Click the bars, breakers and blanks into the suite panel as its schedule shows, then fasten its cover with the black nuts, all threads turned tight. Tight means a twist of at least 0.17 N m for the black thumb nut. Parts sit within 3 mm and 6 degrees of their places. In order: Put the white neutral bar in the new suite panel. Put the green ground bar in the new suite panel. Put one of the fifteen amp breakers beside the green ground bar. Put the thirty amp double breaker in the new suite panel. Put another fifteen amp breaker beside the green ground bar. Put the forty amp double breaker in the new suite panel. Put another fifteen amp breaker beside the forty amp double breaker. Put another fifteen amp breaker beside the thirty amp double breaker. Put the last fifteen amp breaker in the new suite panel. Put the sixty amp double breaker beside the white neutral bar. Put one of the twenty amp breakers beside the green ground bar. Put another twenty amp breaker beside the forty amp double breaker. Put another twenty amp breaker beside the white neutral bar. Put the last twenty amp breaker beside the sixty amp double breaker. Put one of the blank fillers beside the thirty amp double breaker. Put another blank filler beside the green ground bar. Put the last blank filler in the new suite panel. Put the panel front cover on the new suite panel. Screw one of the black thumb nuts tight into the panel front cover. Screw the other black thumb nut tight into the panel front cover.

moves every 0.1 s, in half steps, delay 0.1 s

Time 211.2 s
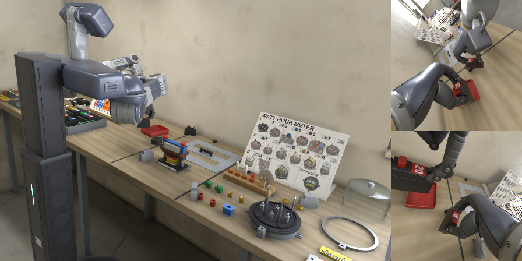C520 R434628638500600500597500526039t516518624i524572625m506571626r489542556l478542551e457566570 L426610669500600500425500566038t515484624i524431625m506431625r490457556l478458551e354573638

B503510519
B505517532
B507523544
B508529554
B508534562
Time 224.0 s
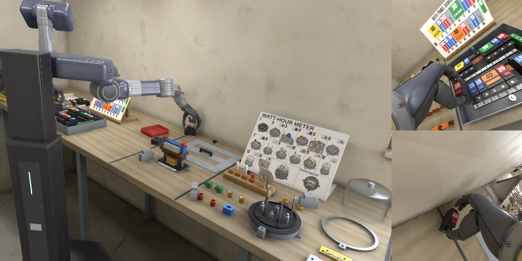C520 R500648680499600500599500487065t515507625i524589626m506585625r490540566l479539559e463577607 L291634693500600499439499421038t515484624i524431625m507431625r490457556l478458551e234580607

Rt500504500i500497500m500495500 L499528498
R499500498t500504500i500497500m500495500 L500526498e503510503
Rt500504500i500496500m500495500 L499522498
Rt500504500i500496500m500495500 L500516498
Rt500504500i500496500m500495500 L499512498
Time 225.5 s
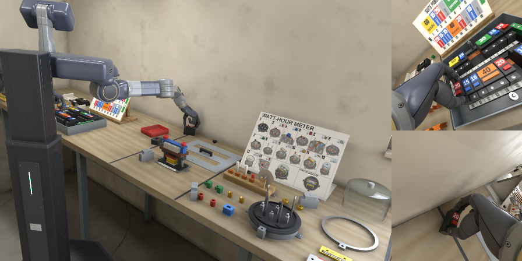C520 R500650680500600500599500487042t515515624i524571626m506573625r490540566l479539559e463578607 L291644693500600499439499421038t514484624i524431625m507431625r490457556l478458551e235585607

R499490498t502522496i499490498m500491498l501500497 L499506498
R499482498i499489498r500500497 L499514498
R499474496i499488497m499490497r500500497l501501498e499482504 L499516498
R499470498l500500498 L499518496
R500472498i498488497r500500497l500500498 L499524498
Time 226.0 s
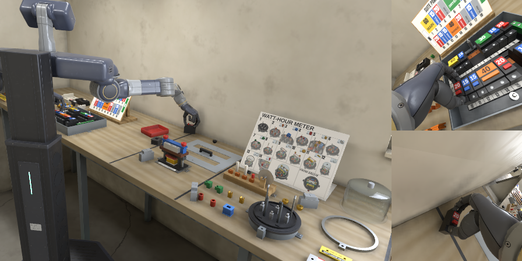C520 R500646680500600500599500487039t515517624i524571625m506571625r490540561l479540555e463576607 L291646693500600500439500421038t514485624i524431625m506431625r490457556l478458551e235586607

R498482500l500500498 L499528498
R498490501r500501497l500501498 L499532498
R498494501 L497534497i499510498
L497536495
Rr500501498l500501499
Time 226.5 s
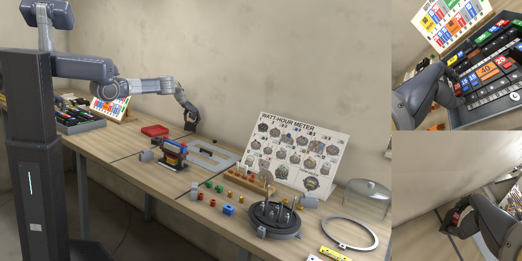C520 R500642679500600500599500487039t515517624i524571625m506571625r490541558l479540553e463573607 L291647694500600500439500420038t514486624i523433625m506432625r490457556l478458551e235587607

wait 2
Rr500501499l500501499
hold
R497498503
hold
R495498503
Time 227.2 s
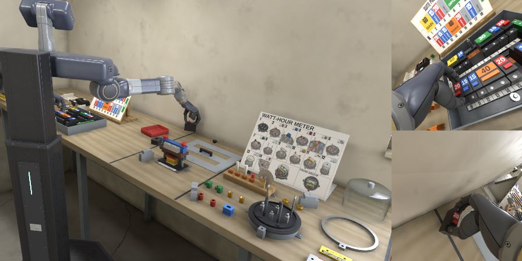C520 R501643679500600500599500487039t515517624i524571625m506571625r490542556l478542551e463574607 L291647694500600500440500420038t514486624i523433625m506432625r490457556l478458551e236587608

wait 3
L497522495
L497508495
L497498495
L497492495
L497490495
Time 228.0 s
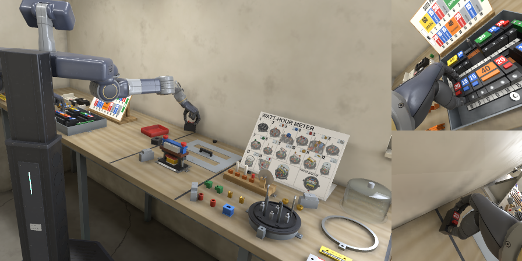C520 R500643680500600500599500487039t515517624i524571625m506571625r490542556l478542551e463574607 L291647694500600499439499421038t514486624i524433625m506432625r490457556l478458551e235587607

L499492496e499490504
L499492496502500500500
hold
hold
hold
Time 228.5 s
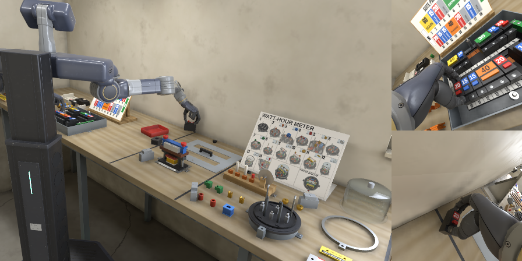C520 R500643680500600500599500487039t515517624i524571625m506571625r490542556l478542551e463574606 L291646693500600500439500421038t514485624i524431626m507431625r490457556l478458551e234586607

L499496496
hold
R499498498
hold
Lt501482497i499510497m499510496
R499492496 Lt500492499i499504499m500504499
R497486497 L499494498t500501500i500499500m500499500
